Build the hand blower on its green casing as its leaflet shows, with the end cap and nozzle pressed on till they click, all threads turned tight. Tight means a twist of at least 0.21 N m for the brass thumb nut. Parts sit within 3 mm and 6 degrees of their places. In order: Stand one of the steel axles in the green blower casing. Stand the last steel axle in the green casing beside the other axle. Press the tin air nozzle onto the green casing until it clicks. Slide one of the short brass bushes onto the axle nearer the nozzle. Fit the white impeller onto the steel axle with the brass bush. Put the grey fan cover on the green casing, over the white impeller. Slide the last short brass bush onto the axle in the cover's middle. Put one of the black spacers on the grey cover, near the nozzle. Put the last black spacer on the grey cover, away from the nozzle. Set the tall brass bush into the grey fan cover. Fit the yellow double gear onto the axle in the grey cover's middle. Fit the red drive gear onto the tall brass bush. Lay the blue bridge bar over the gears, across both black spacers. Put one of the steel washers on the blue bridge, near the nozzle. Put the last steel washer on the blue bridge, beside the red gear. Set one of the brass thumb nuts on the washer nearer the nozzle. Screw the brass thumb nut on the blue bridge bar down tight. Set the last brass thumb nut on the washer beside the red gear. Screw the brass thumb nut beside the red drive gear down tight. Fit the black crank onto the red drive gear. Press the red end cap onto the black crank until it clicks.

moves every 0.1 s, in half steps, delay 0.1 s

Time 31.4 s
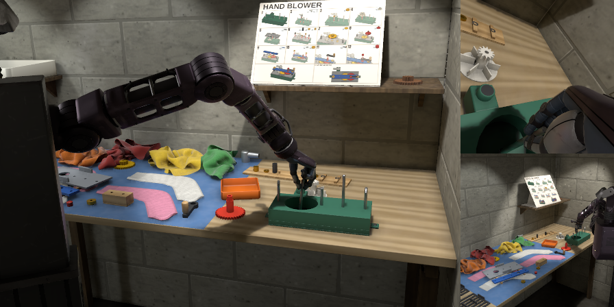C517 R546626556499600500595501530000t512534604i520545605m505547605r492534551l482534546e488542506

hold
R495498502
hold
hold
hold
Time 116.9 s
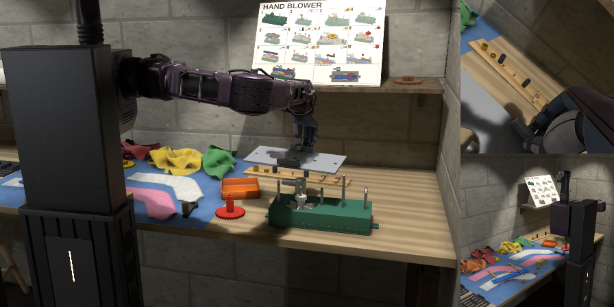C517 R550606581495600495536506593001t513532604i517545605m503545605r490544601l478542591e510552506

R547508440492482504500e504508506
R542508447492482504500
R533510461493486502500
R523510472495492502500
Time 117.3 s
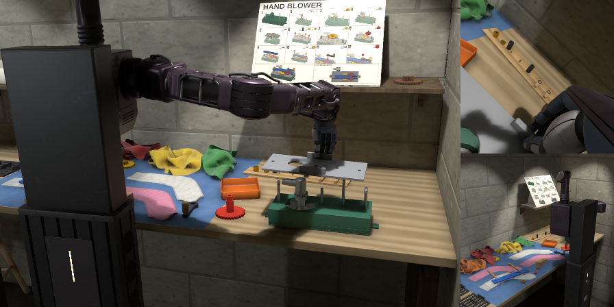C517 R560608568492599490524511597001t513531604i517545605m503545605r490544601l478542591e510554506

R511506487496496501500
R501500496
R497498501
hold
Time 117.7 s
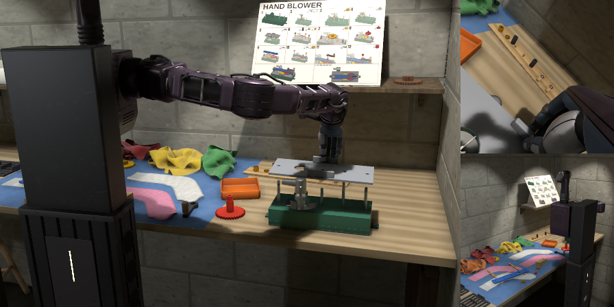C517 R563610565492599488521513597001t513532604i517545605m503545605r490544601l478542591e511554507

hold
R497502503497502497500
R495508502496502494500
R495512502
R496512501
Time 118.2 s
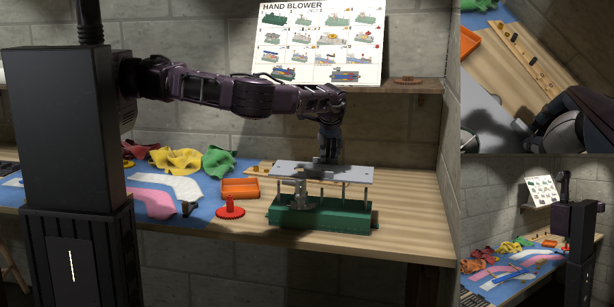C517 R562611565494599487522514597001t513532604i517545605m503545605r490544601l478542591e511554507

R497506501498502499500
hold
hold
hold
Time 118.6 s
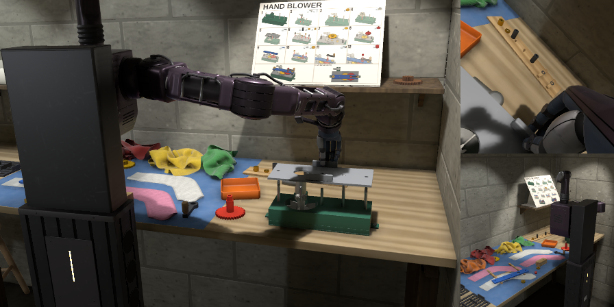C517 R562613565495599486523515596001t513532604i517545605m503545605r490544601l478542591e511554507

hold
R497514503
R497528503
R499526502
R499518502
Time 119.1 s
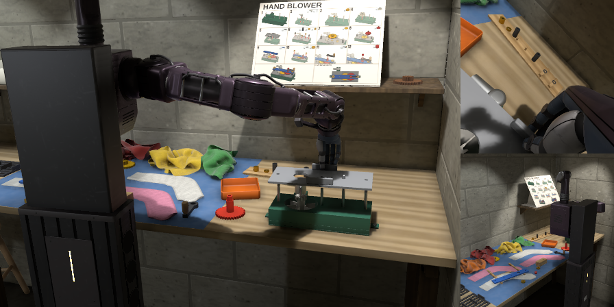C517 R562615565495599486523515596001t513531604i517545605m503545605r490544601l478542591e511555507

R497514501
R497512501
R497508501
hold
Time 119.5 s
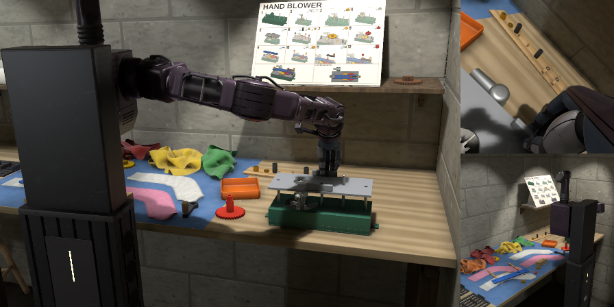C517 R562620565495599486523515596001t513531604i517545605m503545605r490544601l478542591e512556508

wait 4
R497496501t501532482m500497500r501495497
hold
hold
hold
R499502504501500498500m500498500r500496498
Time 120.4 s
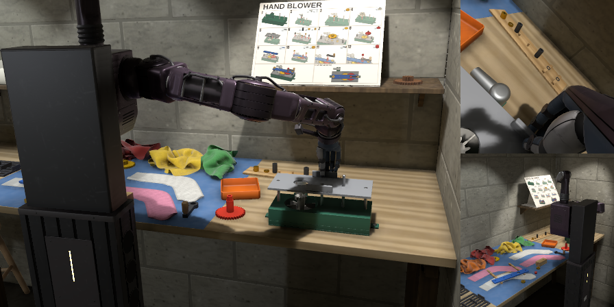C517 R562620565495599486523515596001t513531604i517545605m503545606r490543600l478542591e512556508

R499508504
R497512501
R497512501
hold
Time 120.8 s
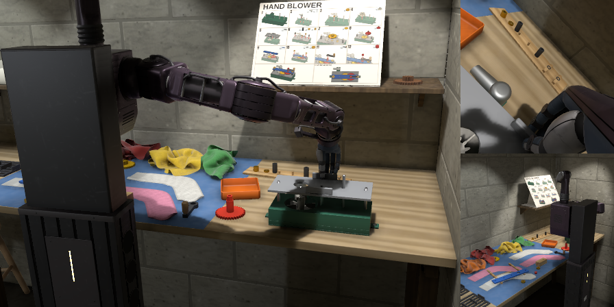C517 R562622565496599487523514596001t513531604i517545605m503545606r490543600l478542591e512556508

hold
hold
R497516501
R497534501
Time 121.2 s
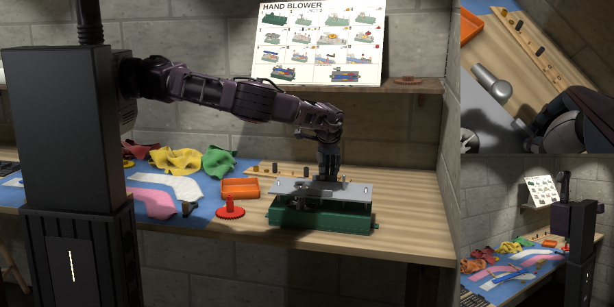C517 R562623565496599487523514596001t513531604i517545605m503545606r490543600l478542591e512557508

R499540502
R497536501499498497500e503520510
R497528503
R497520501
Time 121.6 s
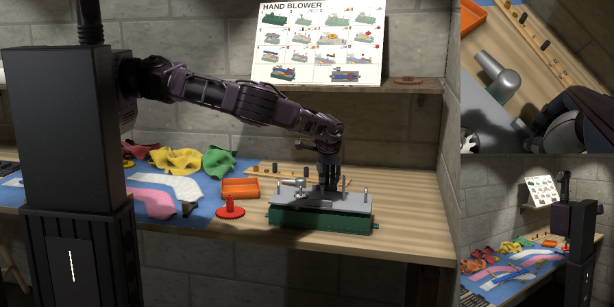C517 R562632565496599487522514596001t513531604i517545605m503545606r490543600l478542591e512560510

hold
hold
R497498503
hold
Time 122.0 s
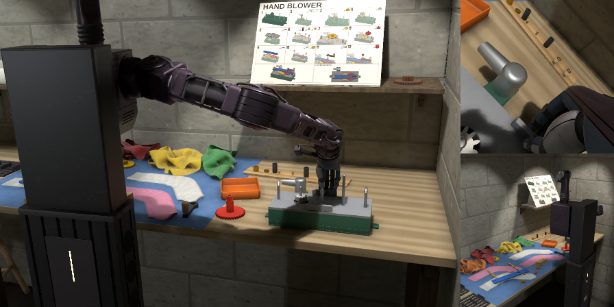C517 R562634565497599487522514597001t513531604i517545605m503545606r490543601l478542591e513561511

R497498501500500500500t500525489i499483492m500499500r501497498
Rt500509497i500494498r500499500
Rt500499500i500501500m500501500r500501500l500501500
Rt500497500i500503500m500504500r500503500l500503500
Rt500496500i500505500m500506500r500504500l500504500
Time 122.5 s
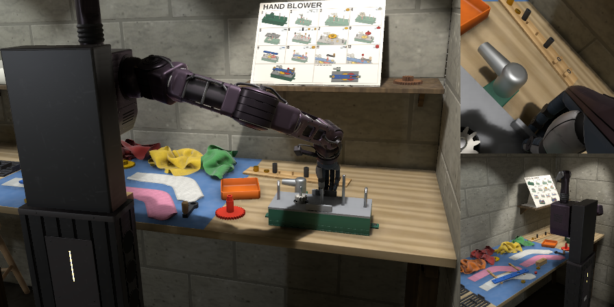C517 R562634565497599487522513597003t513530605i518546606m503545606r490544601l478542591e513561511

Rt500496500i500506500m500508500r500507501l499510500
Rt500498500m500505500
Ri500502500m500502500r500504501l499508501
Rt500501500
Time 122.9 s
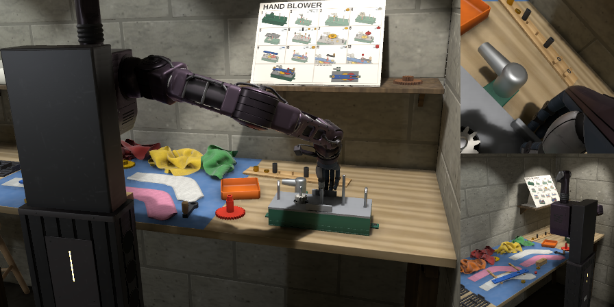C517 R562634565497599487522513597014t513525605i517552605m503553606r490550601l477550591e513561511

Rl500502500
Rr500501500
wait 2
R499474504
R497450503
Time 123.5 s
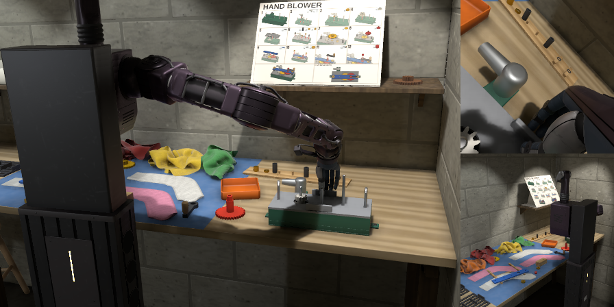C517 R562634565497599487522514597013t513526605i517552605m503553606r490553602l477554591e513561511

R497444501
R498452499
R497472501
hold
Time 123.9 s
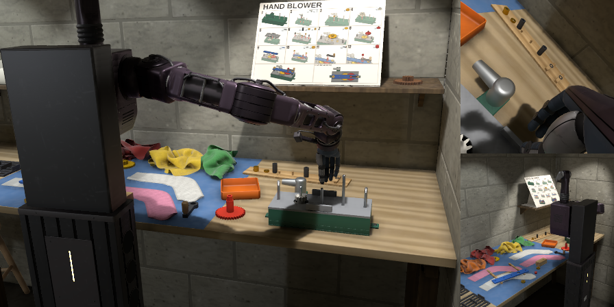C517 R562624565497599487522513597013t513526605i517552605m503553606r490553602l477554591e511557508

hold
R499500502
hold
Rt500496500i500505501m500497498r500499500
Rt500485501i499517502m501488487r500491494l501496499
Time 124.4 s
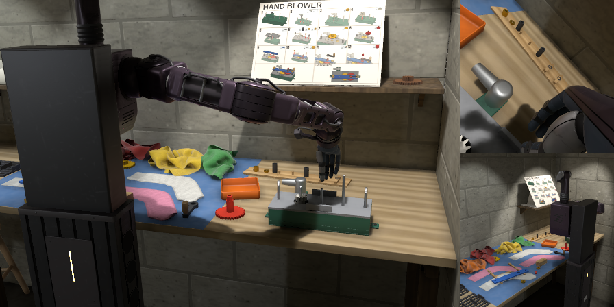C517 R562623565496599487522514597013t513526605i517553606m503553606r490553602l477554591e511557508

Rt500473500i497529500m502483472r501483480l505483489
Rt500469498i496530497m502490466r502482463l506478474
Rt500476497i496520496m501496472r501491463l504485465
Rr501498476l501495471
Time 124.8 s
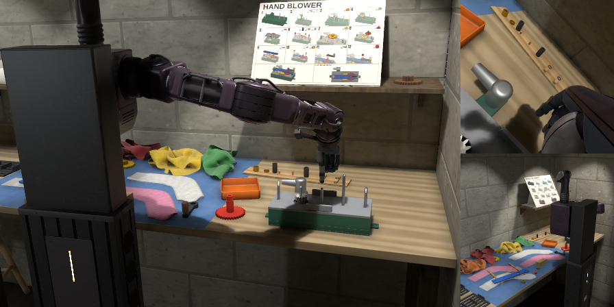C517 R562623565497599487522514597049t513498605i514583605m505537573r491533573l482534573e511557508

Rm500500493r500500492
Rm500500497r500500498
Rr500500498l500500498
Rr500500499
Rr500500499
Rr500501499
